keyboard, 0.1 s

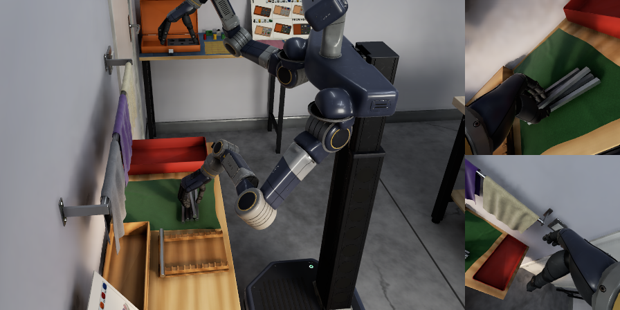R -186 565 1635, 0 100 0, -99 0 -12, 96, tips 15 -12 123, 21 106 124, 4 106 125, -13 107 122, -28 104 102. L -125 1026 1296, 0 100 -2, 100 0 8, 19, tips 15 -30 124, 21 -64 126, 4 -63 125, -12 -64 121, -28 -66 109. Base. Camera 1057, 1 54 84, 100 -1 0

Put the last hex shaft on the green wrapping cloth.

L> r4 z4 thumb 0 1 0 index 0 -1 0 middle 0 -1 0 ring 0 -1 0 little 0 -1 0
